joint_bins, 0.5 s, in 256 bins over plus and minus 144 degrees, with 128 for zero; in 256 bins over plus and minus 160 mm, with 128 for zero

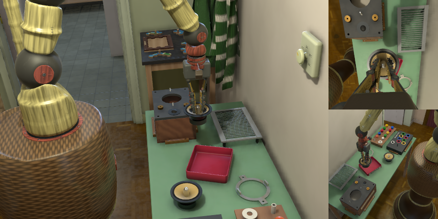R joints -16 18 36 95 1 31 -67, 537 147 221, 0 1 -100, 99 -15 0, 17. Torso joints 371. Base. Camera 187 -1089 956, 15 85 -50, 97 -22 -7

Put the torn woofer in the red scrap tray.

136 134 131 125 128 122 121 0 128 128 128 128
